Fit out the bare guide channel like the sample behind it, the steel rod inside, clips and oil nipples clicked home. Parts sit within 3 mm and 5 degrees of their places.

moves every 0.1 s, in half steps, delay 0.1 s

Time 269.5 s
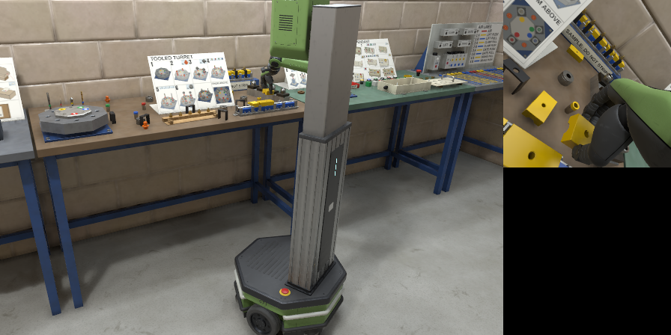C525 R524631785516597517457491590034t516520624i523569625m506570625r490543556e598590732

R516496491499500496500
R532496482499500491500
R547510476496502486500t501529491i499487496
R552524474492508487500
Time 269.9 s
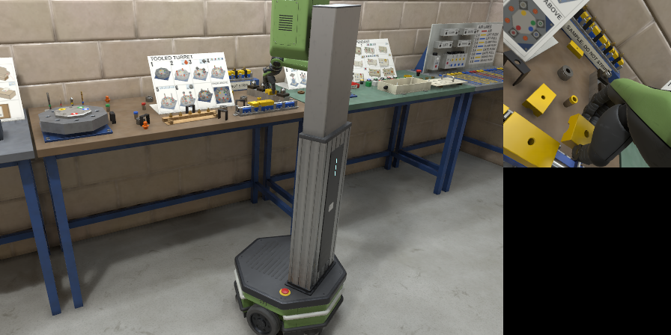C525 R528631783520596517457493590034t516520624i524569625m506570625r490543556e601588733

R539532480491510490500
R519532488491508495500
R506520494
R501506498498502499500
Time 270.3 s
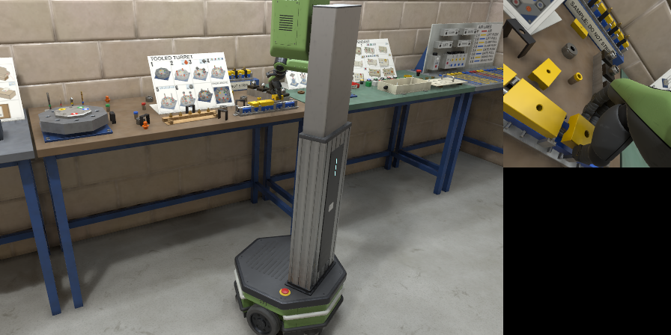C525 R536637779527596510462501593034t515520624i524569625m506571626r490543556e604588730

hold
hold
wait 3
R503500499
hold
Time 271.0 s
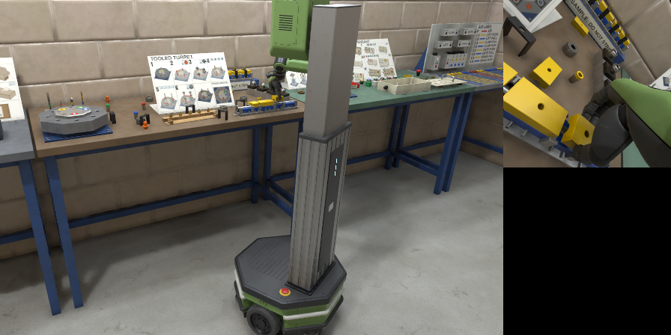C525 R536637779527596510462501593034t515520624i524569625m506571626r490543556e603588730

hold
R500498500
hold
R497500501
R497504503501498503500
R496506505
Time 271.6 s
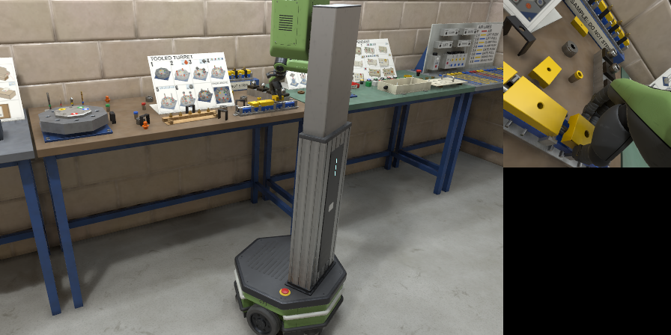C525 R536637779527596510462501593034t515520624i524569625m506571626r490543556e604588730

R498506506500498500500
R497504503
R497504501
hold
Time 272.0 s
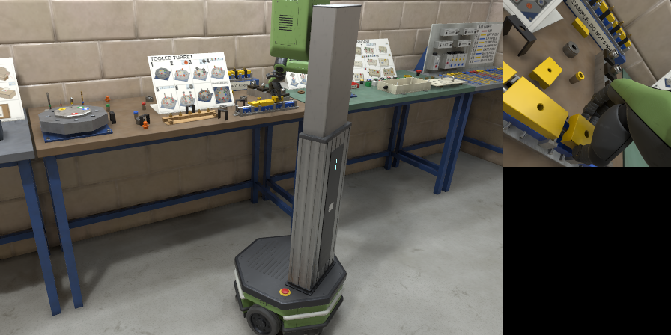C525 R535639780526596510461501592034t515520624i524569625m506571626r490543556e603588730

hold
hold
hold
R500504500
R499506502498502499500
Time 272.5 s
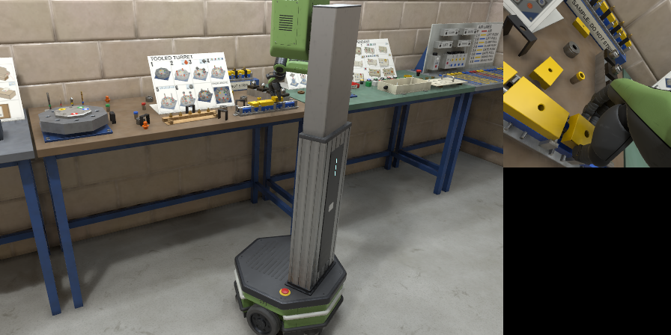C525 R535639780526596510461501592034t515520624i524569625m506571626r490543556e603589730

R500508500
R500506500
R500506500
R500506500
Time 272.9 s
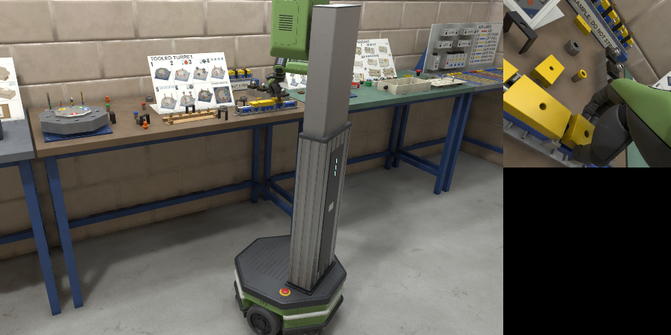C525 R535641780527596509462502592034t515520624i524568625m506570625r490543556e602589729

hold
R500504500500500500500
hold
hold
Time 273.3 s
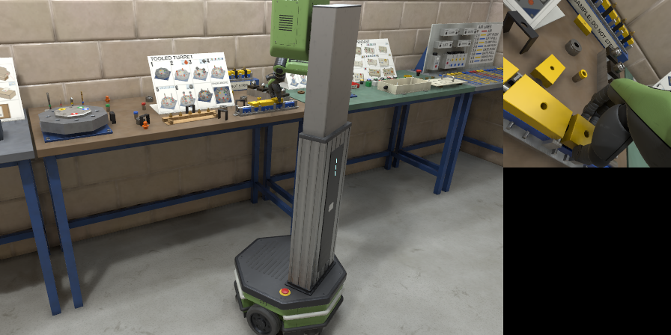C525 R535641780526596509462502592034t515520624i524568625m506570625r490543556e602590729

R500500500500502500500
R501498503499504502500
hold
hold
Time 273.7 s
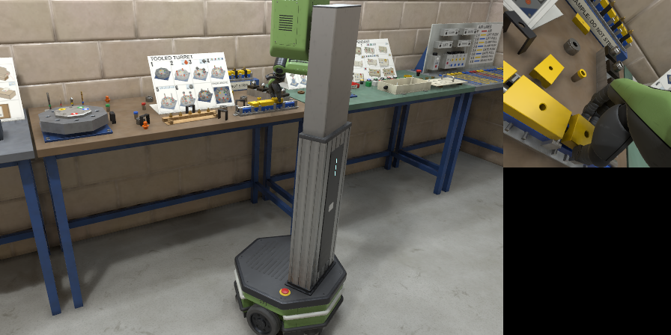C525 R535641780526596509464502593035t515520624i524568625m506570625r490543556e602590729

R500502500500500500500
hold
R500504500
R500504500
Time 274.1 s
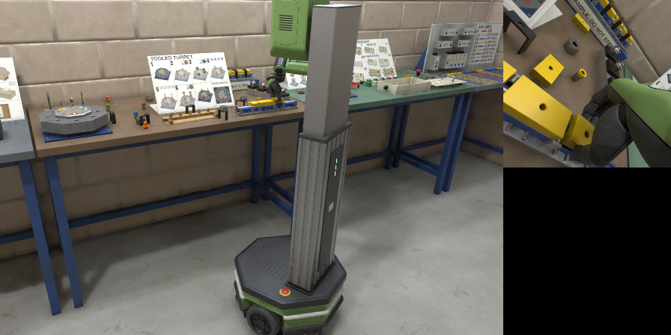C525 R535641780526596508464502593035t515520624i524568625m506570625r490543556e602590729

hold
R500502500
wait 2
R499502502499500497500
R499504502498500495500
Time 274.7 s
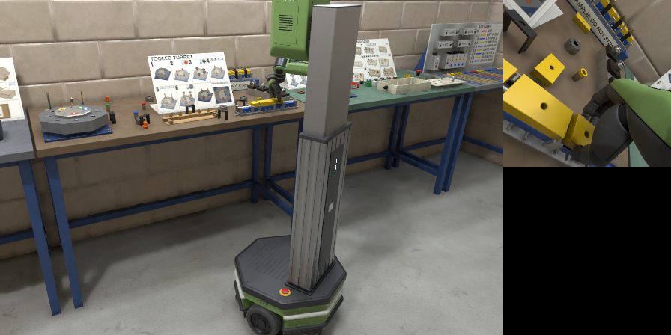C525 R535642780526596508463502593034t515520624i524568625m506570625r490543556e602590729

R499506504496500492500
R499508504t500523495i499491498m499488496
R501506503499500497500t500508499i500497500m500496499
Rt500499500i500501500m500501500
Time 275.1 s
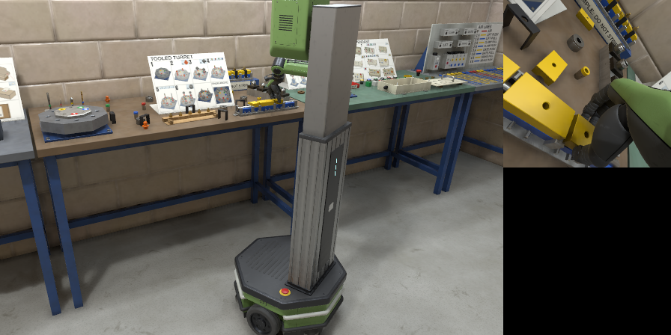C525 R535643780530595506464505593035t515519624i524568625m506570625r490543556e600592728

Rt500499500i500503500m500503500
Rt500498500i500504500m500504500
Rt500497499i500505500m500505500
R500500500t500498500i500505500m500506501r500498504
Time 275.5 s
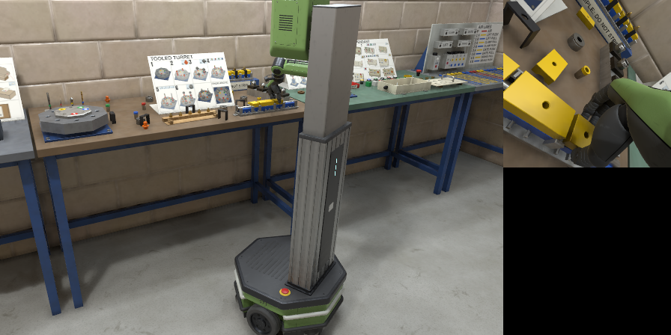C525 R535643781530595506464505593040t516516625i524571625m506572625r490543556e600592728

Rt499501500r500499505
R500496500t500499500i500506500m500505500r500499505
R500482500503500499500t500496500i500508500m500506500r500499505
R498466499505500498500r500499505
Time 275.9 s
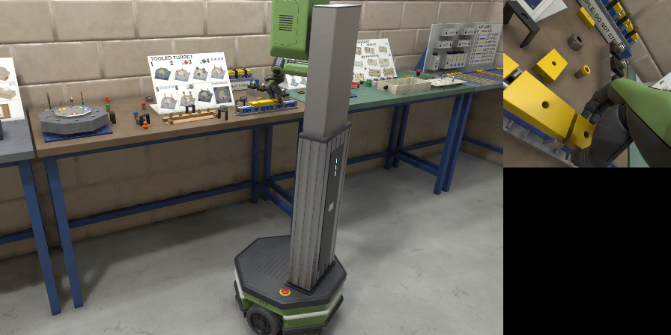C525 R535643781530595506464505593048t515515624i524577625m506578626r490542561e600592728

R498458499505502498500r500499504
R498462499505502498500
R500478500
hold
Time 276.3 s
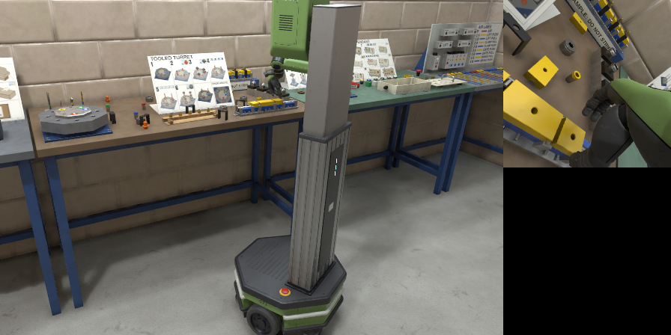C525 R535635781532594509464503593057t515511624i524583625m506583626r490540566e600590731

hold
hold
B498500503
B493500513
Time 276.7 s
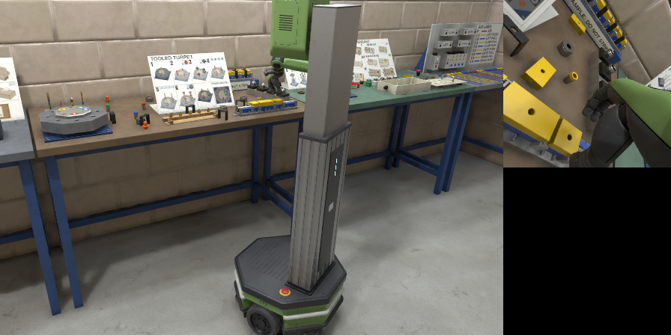C525 R535634781532594510464503593057t515511624i524583625m506583626r490540566e600589731

B485500528
R499498497 B476499542
B469499554
B464498563
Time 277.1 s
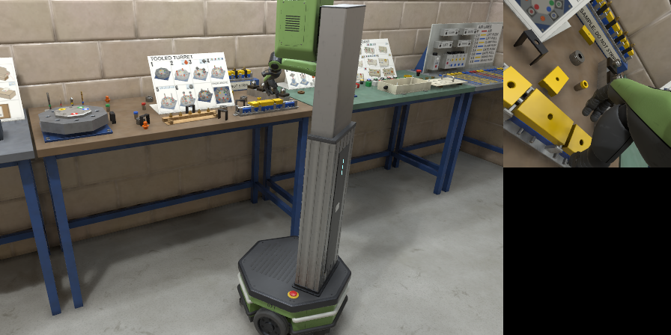C525 R529634775531594512456503590057t515511624i524583625m506583626r490540566e599590732

B461497570
R500500500 B459497574
B459497573
B459497571
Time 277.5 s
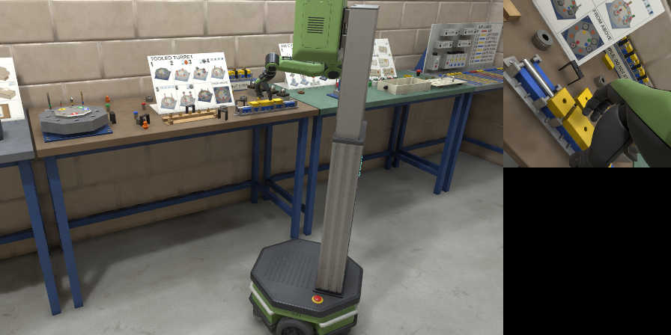C525 R518634760528594519438503578057t515511624i524583625m506583626r490540566e595590732

B462497566
B467498558
B473499547
B479499535
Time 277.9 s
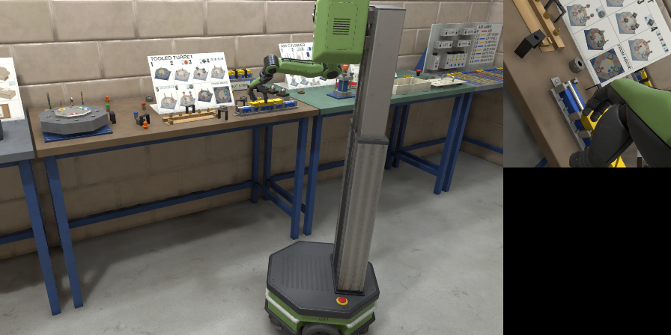C525 R510634743523594524423503564057t515511624i524583625m506583626r490540566e591590731

B487499523
R500500500
R500502500
R498502501
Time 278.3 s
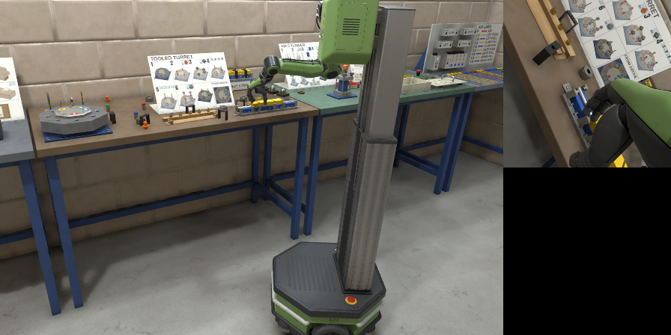C525 R510634739522594525421502561057t515511624i524583625m506583626r490540566e590590731

hold
hold
R501498502500502500500t500501500i499499500
R494496518501512504500
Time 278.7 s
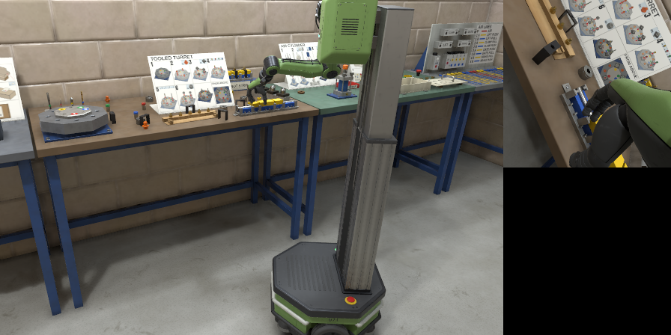C525 R509634740522594525421503561057t515511624i524583625m506583626r490540566e591589732

R486492537502526509500
R480492558502542512500
R478492572501552514500
R479492579503558516500
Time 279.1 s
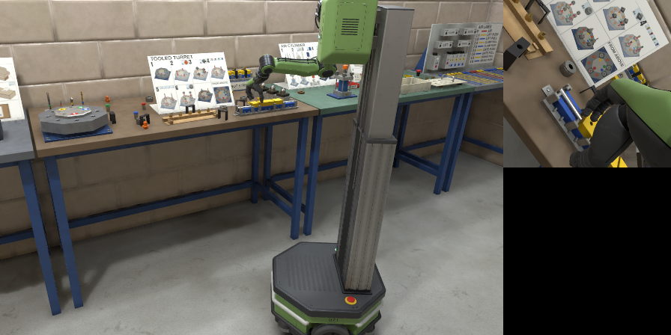C525 R506633749521596521437497578056t515511624i523582625m506583626r490540566e586589733

R481494579503562516500m500499500
R483496578503564516500
R486496575501562514500
R491496572502562512500
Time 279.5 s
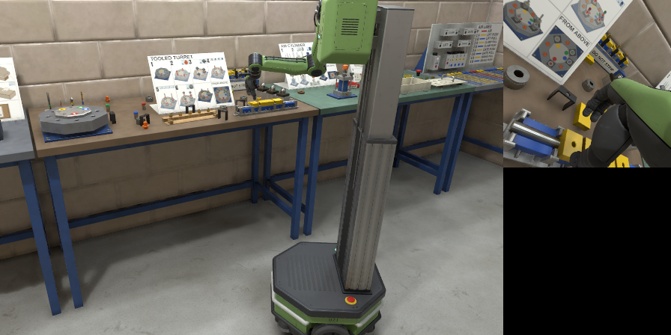C525 R502633765517598512479491597056t515511624i523582625m506582626r490540566e575588735

R494498566500564510500
R496500562499564508500
R498500558498564507500
R503500552497562505500
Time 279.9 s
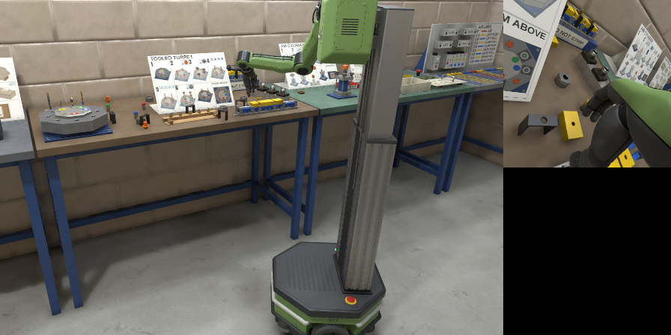C525 R500633779514599504527492596056t515511624i523582625m506582626r490540566e560587735

R506502546495562504500
R512504537494564502500
R515506529494564502500
R520512522498560504500
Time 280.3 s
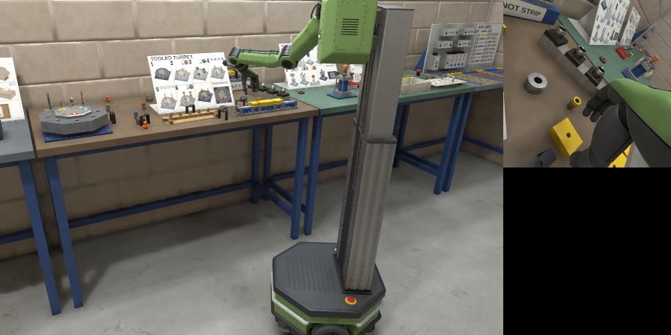C525 R501633787511599493569497572056t515511624i523582625m506582626r490540566e544580734

R524518517504556505500
R523526507505540503500
R518528501506524501500
R512520498
